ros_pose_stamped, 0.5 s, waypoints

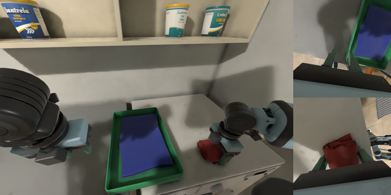R 350 -387 862, 0 0 -100, -95 31 0, 80. L 418 100 1023, 26 -3 -97, -9 -100 1, 40. Base. Head -18 33. Camera 206 -28 1305, 79 -26 -55, -32 -95 0
right_pose: {position: {x: 0.3505, y: -0.3875, z: 0.8620}, orientation: {x: 0.587, y: -0.809, z: 0.000, w: 0.000}}
right_gripper: {position: 0.0801}
left_pose: {position: {x: 0.4182, y: 0.1003, z: 1.0232}, orientation: {x: 0.990, y: -0.042, z: 0.131, w: 0.011}}
left_gripper: {position: 0.0399}
base: {forward: 0.0000, left: 0.0000, turn_left: 0.000}
head: {pan: -0.321, tilt: 0.582}

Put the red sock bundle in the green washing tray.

right_pose: {position: {x: 0.3549, y: -0.3889, z: 0.8601}, orientation: {x: 0.584, y: -0.812, z: 0.001, w: -0.002}}
right_gripper: {position: 0.0520}
left_pose: {position: {x: 0.4189, y: 0.0999, z: 1.0229}, orientation: {x: 0.990, y: -0.042, z: 0.131, w: 0.011}}
base: {forward: 0.0001, left: 0.0000, turn_left: 0.000}
